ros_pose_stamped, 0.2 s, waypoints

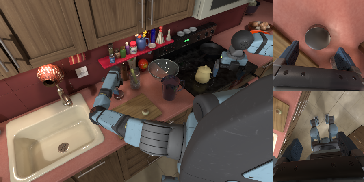R 432 16 501, 0 0 -100, 0 -100 0, 94. L 617 658 90, 0 1 -100, 100 7 0, 94. Camera -252 268 1036, 66 18 -72, 23 -97 -3
right_pose: {position: {x: 0.4324, y: 0.0158, z: 0.5007}, orientation: {x: -1.000, y: 0.000, z: 0.000, w: 0.000}}
right_gripper: {position: 0.0940}
left_pose: {position: {x: 0.6174, y: 0.6581, z: 0.0897}, orientation: {x: -0.681, y: -0.732, z: -0.003, w: 0.002}}
left_gripper: {position: 0.0939}

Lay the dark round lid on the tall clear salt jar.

right_pose: {position: {x: 0.4325, y: 0.0157, z: 0.5008}, orientation: {x: -1.000, y: 0.000, z: 0.000, w: 0.000}}
left_pose: {position: {x: 0.6175, y: 0.6580, z: 0.0677}, orientation: {x: -0.661, y: -0.750, z: -0.002, w: 0.000}}
